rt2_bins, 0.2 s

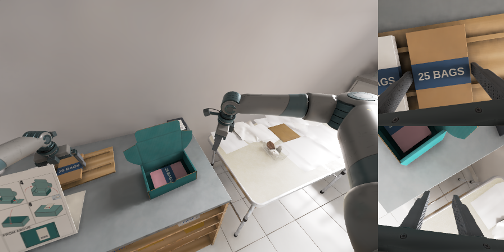R 620 -283 180, 16 5 -99, 84 -53 11, 49. L 769 486 34, 16 3 -99, 20 -98 0, 126. Base. Camera 141 -21 719, 76 -19 -63, -25 -97 0

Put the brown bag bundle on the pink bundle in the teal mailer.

0 128 128 128 128 128 128 158 128 128 128 128 128 128 3 128 128 128
